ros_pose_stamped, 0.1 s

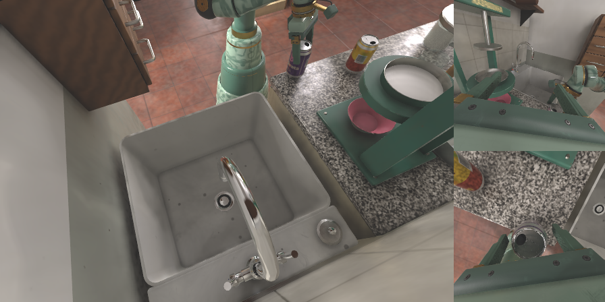R 414 25 449, 22 15 -96, 57 -82 1, 90. L 485 196 678, 46 -88 -12, -89 -45 -10, 110. Camera 905 -428 934, -44 14 -89, 38 93 -5
right_pose: {position: {x: 0.4142, y: 0.0254, z: 0.4487}, orientation: {x: -0.946, y: -0.296, z: -0.128, w: 0.037}}
right_gripper: {position: 0.0900}
left_pose: {position: {x: 0.4854, y: 0.1960, z: 0.6781}, orientation: {x: 0.619, y: -0.419, z: 0.587, w: 0.313}}
left_gripper: {position: 0.1100}

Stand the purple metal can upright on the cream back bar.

right_pose: {position: {x: 0.4145, y: 0.0255, z: 0.4492}, orientation: {x: -0.946, y: -0.296, z: -0.128, w: 0.041}}
right_gripper: {position: 0.0640}
